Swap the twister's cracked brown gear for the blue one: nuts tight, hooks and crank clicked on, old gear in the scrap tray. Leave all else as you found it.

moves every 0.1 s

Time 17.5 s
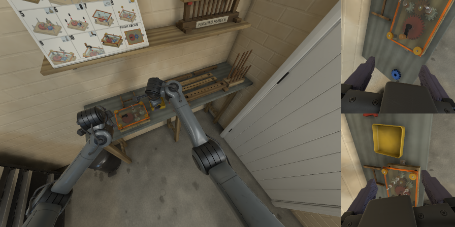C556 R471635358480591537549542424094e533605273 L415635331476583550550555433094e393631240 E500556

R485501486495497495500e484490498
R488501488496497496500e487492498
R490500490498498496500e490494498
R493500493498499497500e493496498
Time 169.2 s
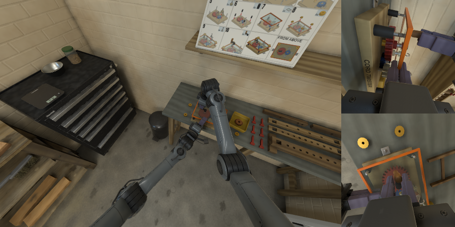C556 R553653364509598519550479584018e560623268 L558662347565499576499400499006e462642241 E500556

R498500497499494498500
R499500497499494498500
R500500499500498500500
R501499501500502501510 L500500500
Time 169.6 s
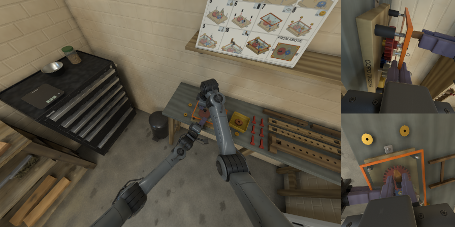C556 R552653363509598519543479588018e560624267 L558662347565499576499400499006e462642241 E500556

R501495502 L500502500
R500490501500502500500 L500503500
R500486500 L501503501
R500485500 L501504500
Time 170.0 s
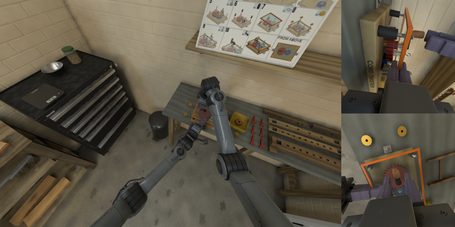C556 R553649364509598518546480586028e560622268 L558664347565498576499400499006e462642241 E500556

R501490501
L500502500
hold
hold
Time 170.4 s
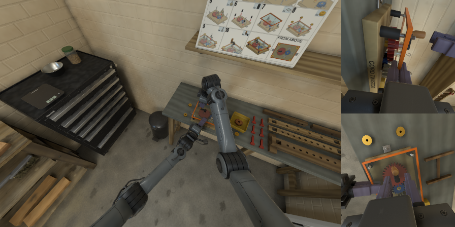C556 R553647364509598518546480586028e559621269 L558664347565497576498400498006e463642241 E500556

hold
hold
R500500499
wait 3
R500501500500495499500 L500497500
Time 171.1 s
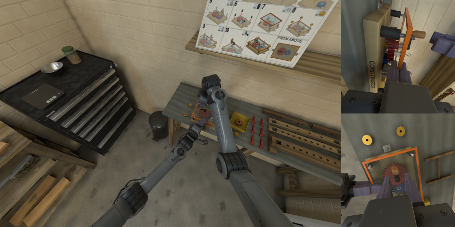C556 R553647364509598518546480586028e559621269 L558664347565497576497400498006e463642241 E500556

R500503500499491498500 L500494500e493500503
R500507500499493499500 L500491500e493500503
R500509500500497500500 L500489500e496500501
R500509500 Le498500500
